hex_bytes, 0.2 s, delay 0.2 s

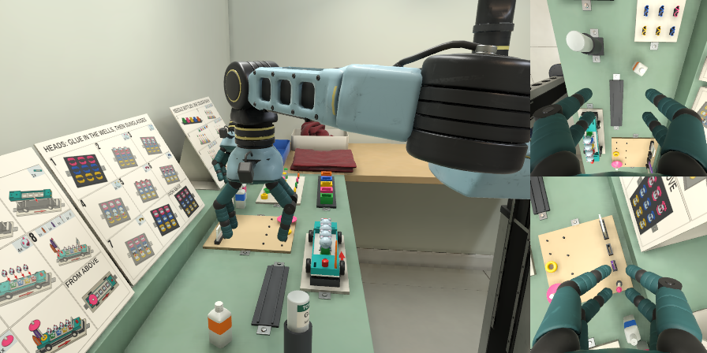R -107 315 1068, -17 90 -41, -91 1 40, 18, tips 18 -17 131, 19 17 131, -19 17 131, -19 -17 131. L -16 249 566, 0 100 0, -99 0 14, 69, tips 19 43 131, 19 -43 131, -19 -43 131, -19 43 131. Base. Camera 450, 0 28 96, 100 1 0

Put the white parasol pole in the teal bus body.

7B48048A6800800800D6380080080080080080080080080080080080080080080080080080060B800800800800800800800800800800800800800800800
